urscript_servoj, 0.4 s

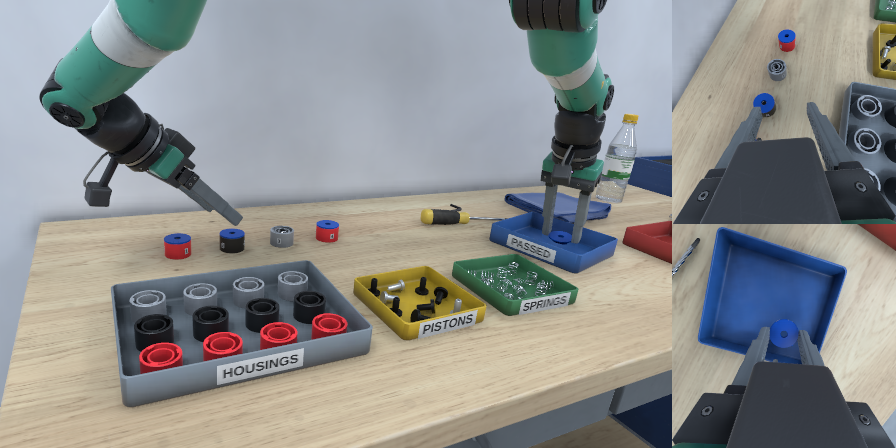R joints 45 4 65 0 -51 0, 235 -433 50, 21 -21 -95, -70 -71 0, 37. L joints 50 -22 80 -133 76 59, 173 139 87, 45 -56 -69, -78 -63 0, 60. Torso joints 605. Base. Camera -524 49 328, 93 -11 -34, -9 -99 7
servoj([0.7839, 0.0656, 1.1270, 0.0035, -0.8890, -0.0049]) # right
rq_move(136) # right
servoj([0.8792, -0.3864, 1.4009, -2.3221, 1.3274, 1.0276]) # left
rq_move(65) # left
set_torso([0.605])
set_base([0.000, 0.000, 0.0000])

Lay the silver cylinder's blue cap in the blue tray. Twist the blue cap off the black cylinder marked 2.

servoj([0.7851, 0.2867, 0.7145, -0.0022, -0.8632, 0.0040]) # right
rq_move(166) # right
servoj([0.8749, -0.3867, 1.4013, -2.3208, 1.3246, 1.0304]) # left
